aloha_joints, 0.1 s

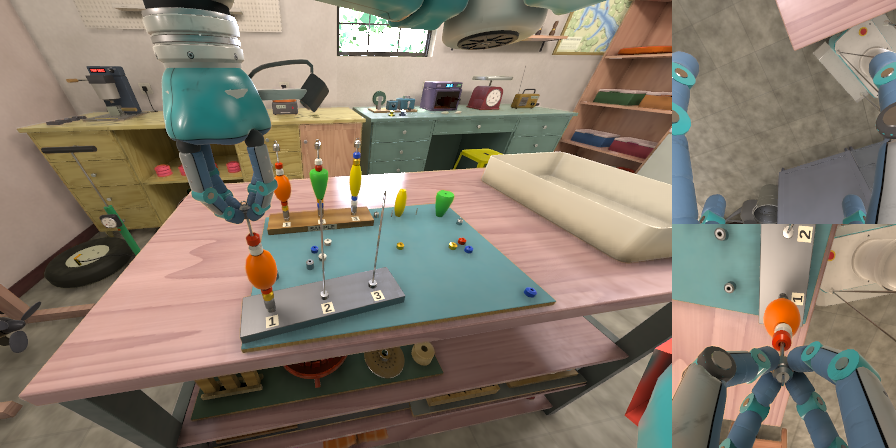R joints 75 33 -67 107 82 -95 -37, 387 -71 216, 0 0 -100, -56 83 0, 11, tips 0 -13 123, 13 0 123, 0 11 124, -12 0 123. L joints 88 60 -59 91 -79 107 -37, 476 258 403, 0 0 -100, 0 -100 0, 126, tips 0 73 123, 73 0 123, 0 -73 123, -73 0 123. Torso joints 588. Base. Head -32 34. Camera 152 -46 340, 70 -43 -57, -52 -85 0
[1.544, 1.047, -1.028, 1.594, -1.372, 1.864, -0.646, 1.00, 0.000, 0.073, 0.123, 0.073, 0.000, 0.123, 0.000, -0.073, 0.123, -0.073, 0.000, 0.123, 1.308, 0.579, -1.171, 1.866, 1.430, -1.652, -0.651, 0.08, 0.000, -0.013, 0.123, 0.013, 0.000, 0.123, 0.000, 0.011, 0.124, -0.012, 0.000, 0.123, 0.588, 0.000, 0.000, 0.000, -0.551, 0.601]

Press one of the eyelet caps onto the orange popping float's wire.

[1.544, 1.047, -1.028, 1.594, -1.372, 1.864, -0.646, 1.00, 0.000, 0.073, 0.123, 0.073, 0.000, 0.123, 0.000, -0.073, 0.123, -0.073, 0.000, 0.123, 1.308, 0.577, -1.172, 1.863, 1.428, -1.651, -0.654, 0.00, 0.000, -0.005, 0.119, 0.000, -0.001, 0.116, 0.001, -0.002, 0.116, 0.001, -0.001, 0.116, 0.588, 0.000, 0.000, 0.000, -0.549, 0.601]
